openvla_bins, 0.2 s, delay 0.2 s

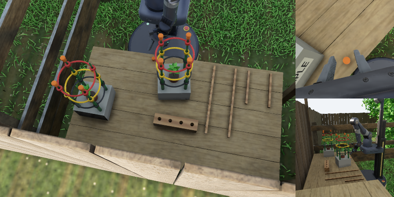R 31 -279 1521, -37 67 65, -72 -65 25, 44. Base. Camera 2087, -8 -33 -94

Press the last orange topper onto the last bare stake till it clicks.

129 128 130 127 128 127 102 128 128 128
